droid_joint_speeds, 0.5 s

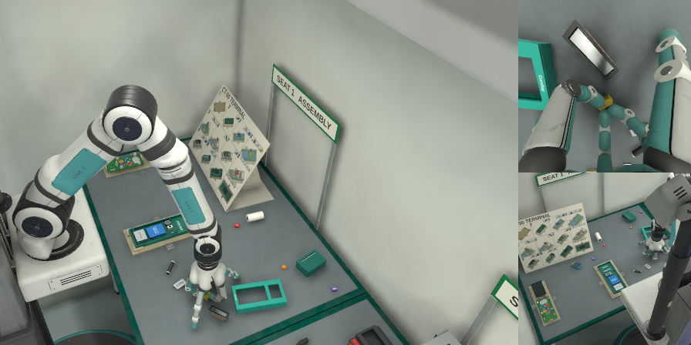R joints 24 34 129 1 18 -144, 415 -158 8, 0 0 -100, -49 87 0, 11, tips 0 -13 132, 103 -33 137, 8 11 132, -8 11 133, -105 -34 136. Torso joints 697. Base. Camera 85 -924 1182, 40 66 -64, 88 -47 7

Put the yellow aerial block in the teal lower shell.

[-0.03, -0.09, 0.04, 0.00, 0.05, 0.03, 1.00, 0.000, 0.000, 0.000, -0.002, 0.001, 0.001, 0.000, 0.000, 0.000, 0.000, 0.000, 0.000, 0.000, 0.000, 0.000, 0.000, 0.000, 0.000, 0.000]
